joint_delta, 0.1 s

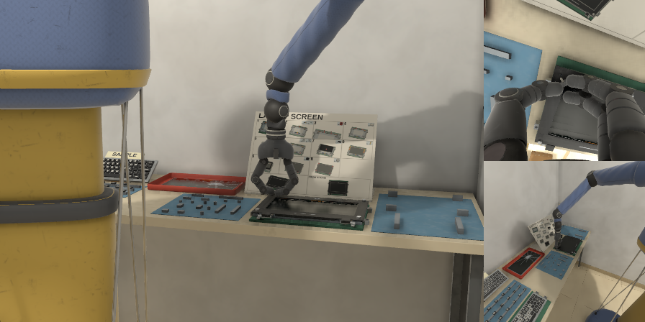R joints 82 67 -123 96 -50 -7 -143, 603 -583 18, 0 1 -100, -16 -99 -1, 1, tips 0 -14 158, 15 12 160, -15 9 159. Torso joints 916. Base. Camera -1107 -268 442, 98 -12 -18, -12 -99 0

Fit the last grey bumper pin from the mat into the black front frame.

R498498500500501499502499t500500499i500497499m500500500 B500500500
